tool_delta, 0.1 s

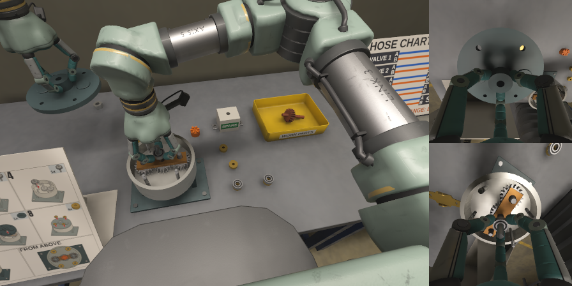R -131 407 286, 0 100 0, 19 0 -98, 23, tips 0 -19 146, 17 9 146, -17 10 146. L -372 310 426, 0 100 0, 76 0 65, 33, tips 0 25 145, 22 -12 146, -20 -12 146. Camera 570, 0 79 61, 100 0 0

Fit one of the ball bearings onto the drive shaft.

R500500507500500500485t500508497i489494495m510494495 L500500498500500500485t502472485i465523472m529516480
